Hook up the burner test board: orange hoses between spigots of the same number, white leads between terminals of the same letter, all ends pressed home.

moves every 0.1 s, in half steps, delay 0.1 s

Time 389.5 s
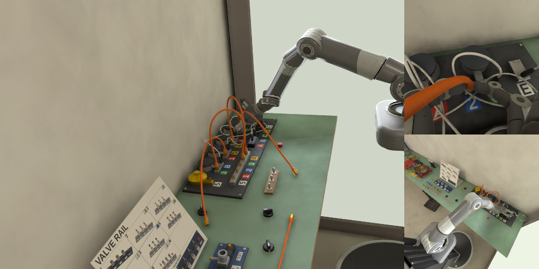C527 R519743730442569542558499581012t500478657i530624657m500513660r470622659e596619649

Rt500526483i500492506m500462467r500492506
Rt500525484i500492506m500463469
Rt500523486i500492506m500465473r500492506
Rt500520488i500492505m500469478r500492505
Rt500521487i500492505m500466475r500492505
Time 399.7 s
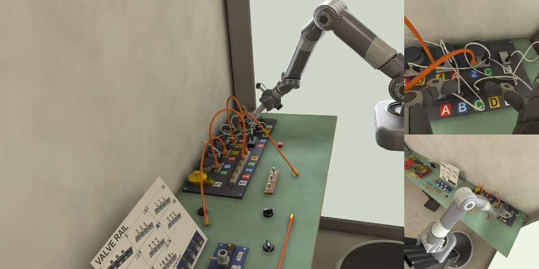C527 R539720716439572535551501586046t500464658i530623659m500533660r470618663e612590644

Rr500518479
Rr500518479
Rr500516480
Rr500514482
Rr500513483
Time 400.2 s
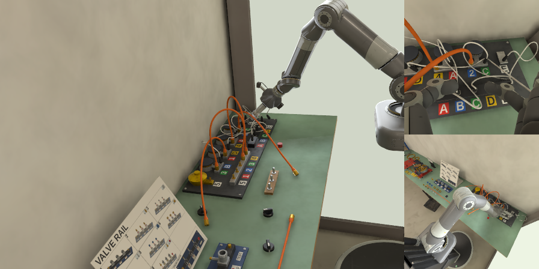C527 R540720717441572536551499586046t500464658i530623659m500533660r470627654e612590643

Rr500512484
Rr500511485
Rr500510486
Rr500510486
Rr500510486
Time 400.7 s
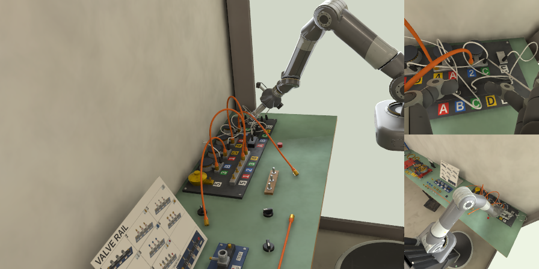C527 R540720717441572536551498586046t500464658i530623659m500533660r470629653e611590642

Rr500510486
Rr500510486
Rr500496503
Rr500483515
Rr500478518
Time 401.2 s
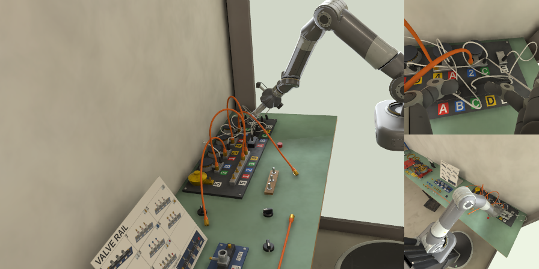C527 R541719717442572537552498585046t500464658i530623658m500534660r470622659e611589642

Rr500487510
Rr500493505
Rr500496502
Rr500495502
Rr500496502
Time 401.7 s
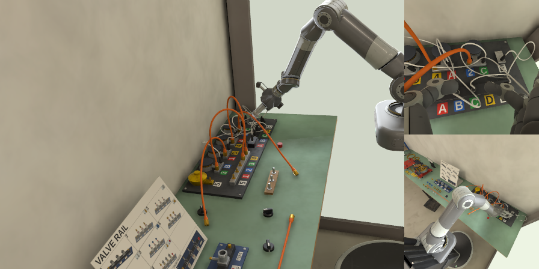C527 R541719717442572538553497585046t500464658i530623658m500533660r470605672e611589641

Rr500493503
Rr500491504
Rr500492503
Rr500492502
Rr500492502
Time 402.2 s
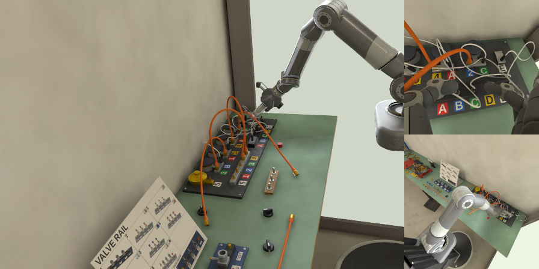C527 R541719717442572538553497585046t500464658i530623658m500533660r470594676e611589641

Rr500492502
Rr500491502
Rr500491501
Rr500492501
Rr500492500
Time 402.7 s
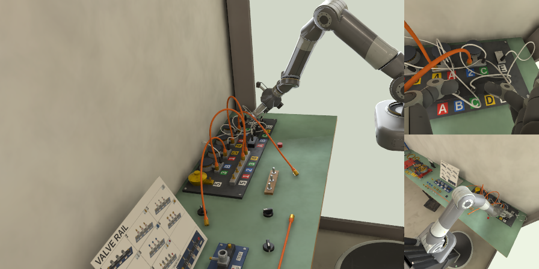C527 R541719717442572538553497585046t500464658i530623658m500533660r470581678e611589641

Rr500491500
Rr500491500
Rr500495500
hold
hold
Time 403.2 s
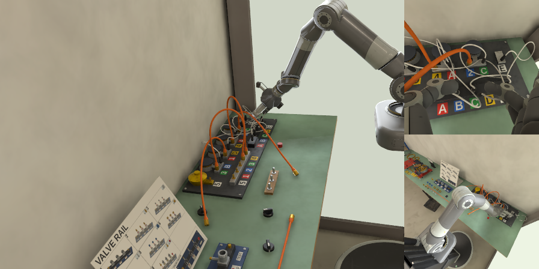C527 R541719717442572538553497585046t500464658i530623658m500533660r470571678e611589641

hold
hold
hold
R521504505
R542512513
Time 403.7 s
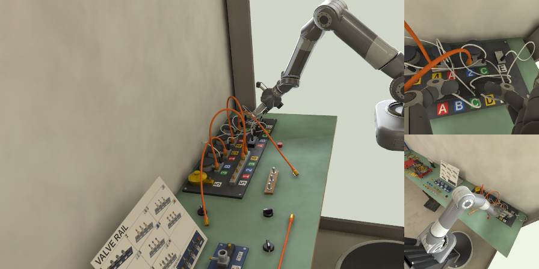C527 R542720717442572538553497585046t500464658i530623658m500533660r470571678e611589641

R553524517
R553538515
R544548511e487528521
R537550511e482534520
R527546508
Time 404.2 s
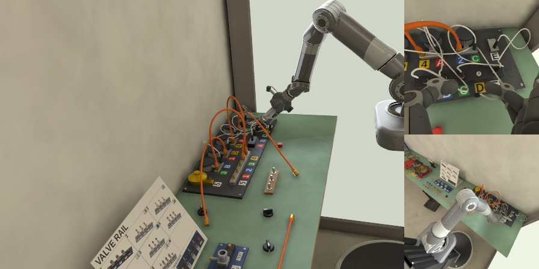C527 R555730721442572538552497585046t500464658i530623658m500533660r470569679e610595648

R521540505
R514532503
R511524502
R507512500
hold
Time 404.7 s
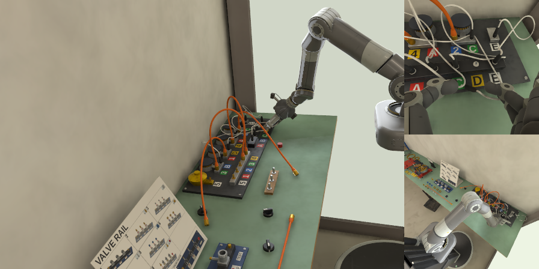C527 R558738722442572537552497586046t500464658i530623658m500533660r470567679e608601651

hold
hold
R515502494500494500500
R530502487500484500500
R538504484499478498500e519498521
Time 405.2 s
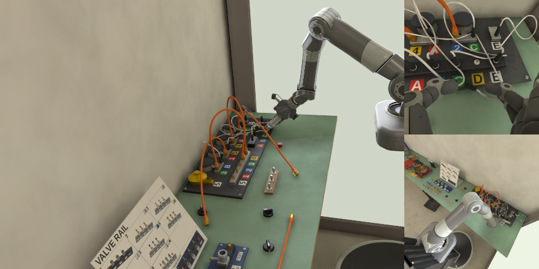C527 R560739720439572534546497589046t500464658i530623658m500533660r470566679e610601654

R539504486499478498500
R539506486499482498500
R539504490499484498500
R533502495499492498500
hold
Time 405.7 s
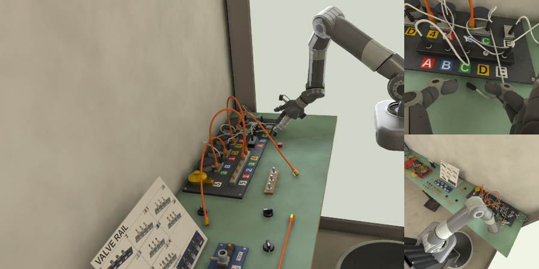C527 R567740717433571521527497596046t500464658i530623658m500534660r470566679e615602660

hold
hold
hold
Rm500490505
R504498499m500503506
